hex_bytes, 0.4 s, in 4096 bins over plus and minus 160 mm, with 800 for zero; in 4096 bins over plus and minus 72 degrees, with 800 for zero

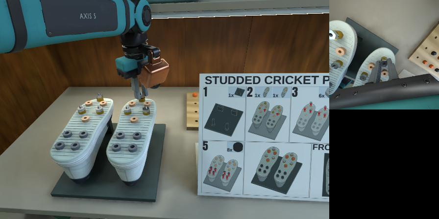R -87 316 571, 0 100 0, 77 0 64, 19. Base. Camera 478, -3 55 83, 100 5 0

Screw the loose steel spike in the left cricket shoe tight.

7F78008027FE7F8BE6E92800800800
